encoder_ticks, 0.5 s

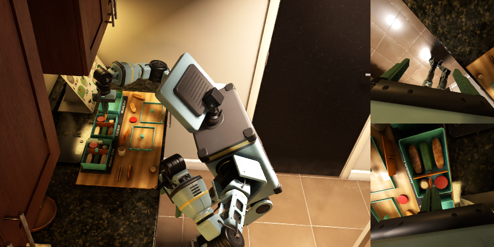R joints 125 52 -83 80 -84 100 -49, 573 -364 101, 2 8 -100, 98 -20 0, 2. L joints 145 69 -78 125 121 -113 83, 343 318 208, 0 0 -100, 35 -94 0, 110. Torso joints 391. Base. Camera 518 1207 1446, -17 -72 -67, -98 18 6
3468,2642,1107,2960,1087,3188,1487,2,3693,2833,1163,3467,3421,757,2997,110,391,0,0,2048

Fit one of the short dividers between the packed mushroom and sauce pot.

3469,2626,1091,2966,1057,3201,1502,0,3693,2833,1163,3467,3421,757,2998,110,391,0,0,2048
